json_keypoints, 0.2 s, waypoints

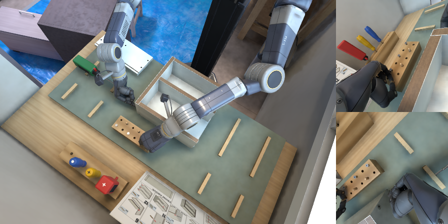R 580 -69 71, 0 87 -50, 33 -47 -82, 0, tips 21 44 80, 17 48 125, 6 43 74, -10 40 67, -22 39 60. L 670 81 71, 0 0 -100, -85 53 0, 0, tips 18 -36 106, 19 -55 108, 6 -44 66, -10 -40 59, -21 -40 53. Base. Camera 800 183 840, -33 -14 -93, -55 83 7
{"right": {"points": [580.4, -172.9, 130.8, 576.8, -64.2, 79.1, 583.5, -73.6, 62.8], "thumb": [20.9, 44.3, 80.4], "index": [17.1, 48.2, 124.6], "middle": [6.3, 43.4, 74.2], "ring": [-10.2, 39.9, 66.6], "little": [-22.3, 38.6, 60.0]}, "left": {"points": [669.8, 81.5, 190.6, 661.8, 86.7, 70.6, 678.8, 76.2, 70.6], "thumb": [17.6, -35.9, 105.8], "index": [19.1, -54.7, 108.0], "middle": [6.4, -43.8, 65.8], "ring": [-9.6, -40.1, 58.6], "little": [-21.3, -40.1, 53.0]}, "base": [0.0, 0.0, 0.000]}

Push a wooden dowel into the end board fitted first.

{"right": {"points": [580.3, -173.0, 130.8, 576.7, -64.2, 79.2, 583.4, -73.6, 62.9], "thumb": [20.9, 44.4, 80.7], "index": [16.5, 48.1, 124.7], "middle": [6.3, 43.4, 74.1], "ring": [-10.2, 39.9, 66.5], "little": [-22.6, 38.6, 59.9]}, "left": {"points": [670.6, 81.8, 198.8, 662.4, 87.2, 78.8, 679.7, 76.4, 78.8], "thumb": [17.6, -39.0, 104.2], "index": [19.7, -50.8, 106.0], "middle": [6.4, -43.8, 64.2], "ring": [-9.7, -40.9, 57.7], "little": [-21.2, -40.8, 52.0]}, "base": [0.0, 0.1, 0.000]}
